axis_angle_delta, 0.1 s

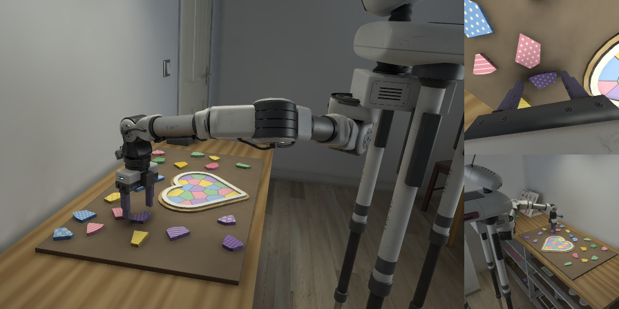R 790 190 868, 0 1 -100, -35 -94 -1, 75. Base. Camera 439 975 1332, 12 -94 -33, -99 -16 7

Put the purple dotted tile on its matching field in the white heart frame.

position: -0.8 -0.1 0.6; rotation: 0.00 0.00 1.00 13.6; gripper: 6.9
base: 0.0 0.0 0.0
